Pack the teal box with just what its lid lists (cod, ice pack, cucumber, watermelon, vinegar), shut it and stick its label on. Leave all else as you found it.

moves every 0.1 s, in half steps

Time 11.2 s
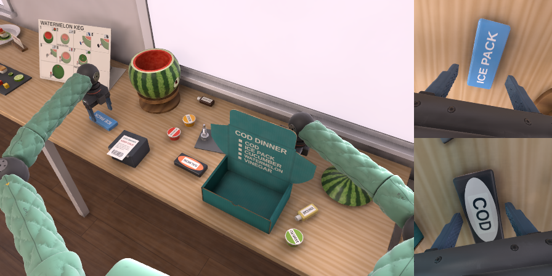C546 R572772469500600500550500587075e629709355 L371761541500600500562500579082e331715420

R501520498
R501508496
hold
R501498498502502501480
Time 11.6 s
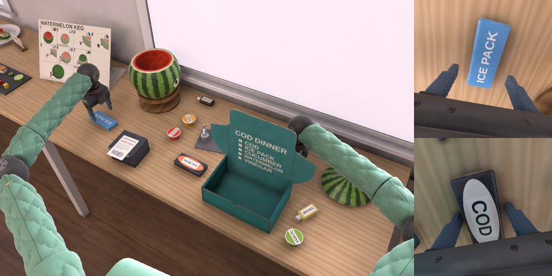C546 R572775468500600500550500587075e629711355 L371761541500600500562500579082e331715420

R501496498
R501496498500500500500
hold
hold
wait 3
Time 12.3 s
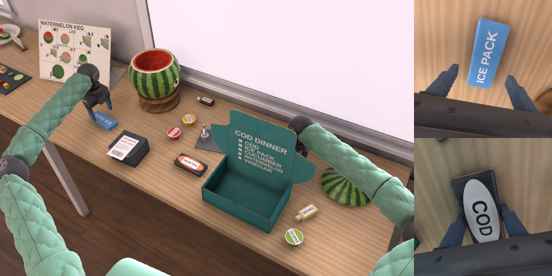C546 R572775469500600500550500586058e629711355 L371761541500600500562500579082e331715420

R502494494
hold
R501494496
hold
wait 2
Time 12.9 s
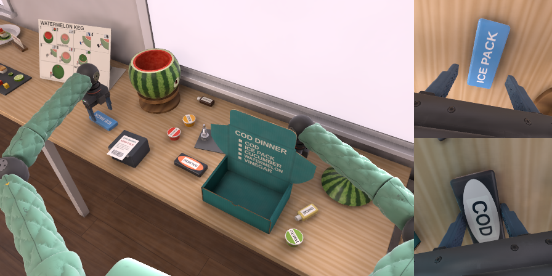C546 R572774468500600500550500586058e630711355 L371761541500600500562500579082e331715420

R500474496
R500450496
R501420496
R504402491500502500500e488460508
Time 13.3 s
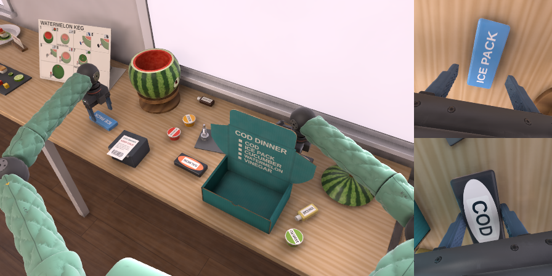C546 R572762468500600500550500586058e630707354 L371761541500600500562500579082e331715420

R513398471500508500500e501454492
R525404452500514500500e518464470
R538420429500520500500e534476451
R546438415500524500500e541482439
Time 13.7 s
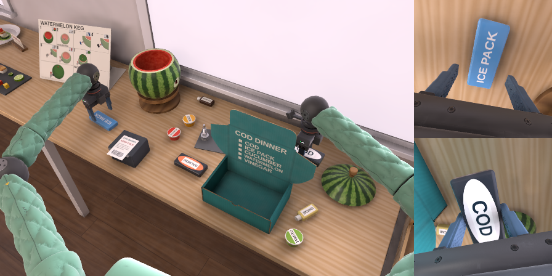C546 R577744456501600501560499580058e635698345 L371761541500600500562500579082e331714420

R549452405500526500500e544486431
R549456405499526502500e542492428
R547456406499526502500e538492429
R548458403498528499500e538494423
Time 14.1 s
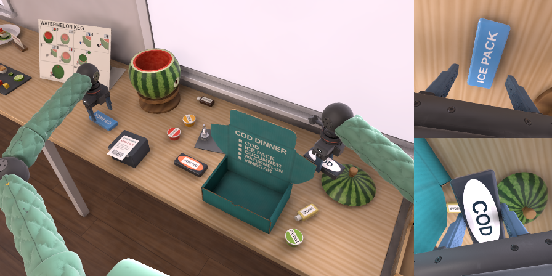C546 R588735436500600501575499566058e646694326 L371761541500600500562500579082e331715420

R544458403498530499500e533492425
R539458399499532502500e529492423
R520464396499534502500e526496426
R494470399500536500500e518496441
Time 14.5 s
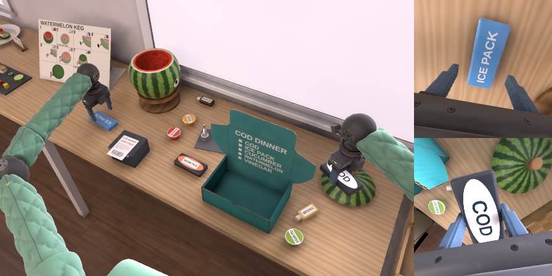C546 R594727415500600501589499546058e653692307 L371761541500600500562500579082e331715420

R456482414500536500500e508494467
R423498432497534501500e498492499
R403512456497528501500e490494531
R396518475500524500500e483490551
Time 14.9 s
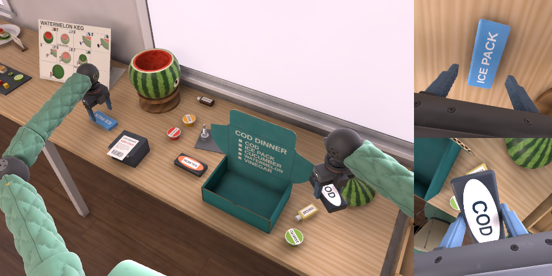C546 R577728403501600501597499524058e654690303 L370761541500600500562500579082e331715420

R389522487500524500500e476488568
R390520496499524502500e467484580
R394518509499526502500e462484588
R392516519499528502500e454484598
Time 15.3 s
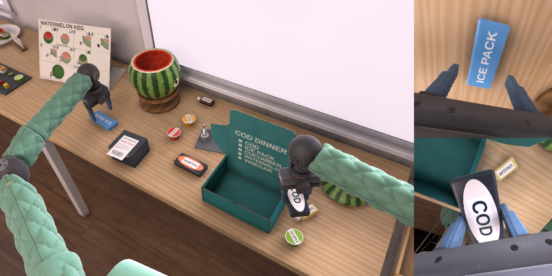C546 R553732404501600500600499505058e648686317 L371761541500600500562500579082e331715420

R394516530499530502500e445484603
R400514539502532501500e439486603
R402510548502532501500e433486603
R404508555502534501500e426486602
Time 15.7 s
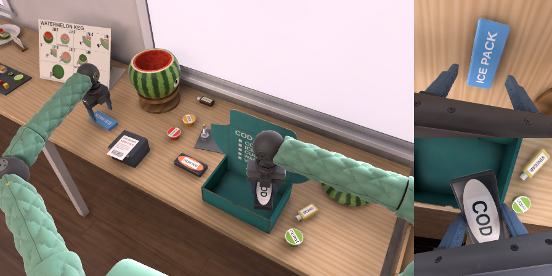C546 R531736414501600500598499481058e636681338 L371761541500600500562500579082e331715420

R409506559502534501500e424490597
R412506563502534501500e419492593
R414506563501534503500e417494588
R422504558499532502500
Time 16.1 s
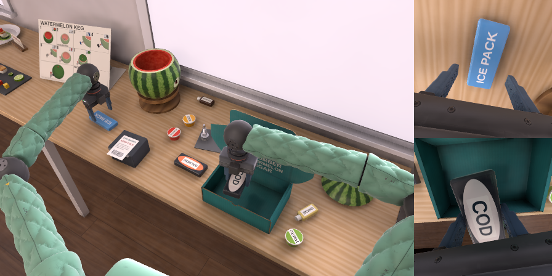C546 R512738427500600500590500457058e620677356 L371761541500600500562500579082e331715420

R435502546502526501500
R456502530502518501500
R482498514
hold
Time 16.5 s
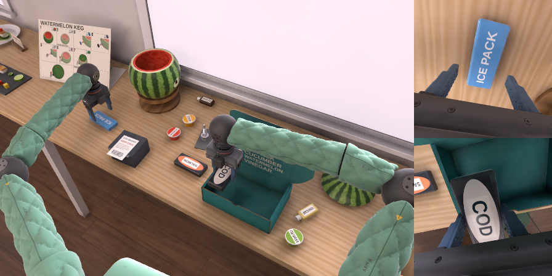C546 R503739434500600500585500447058e610677365 L371761541500600500562500579082e331715420

hold
hold
R507510509
R515530523500502500500
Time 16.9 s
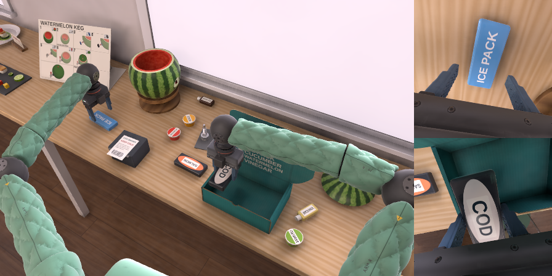C546 R504741435500600500585500447058e610678365 L370761541500600500562500579082e331715420

R523554535e495538519
R526572538e493546523
R516582525e493552523
R506586507e493554523
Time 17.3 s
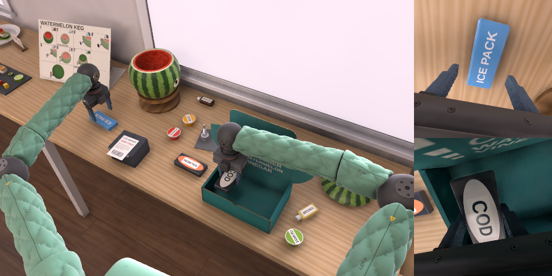C546 R508755442500600500584500446058e610686368 L371761541500600500562500579082e331715420

R501574498e495546518
R501564496
R500550496
R501540498500500500511
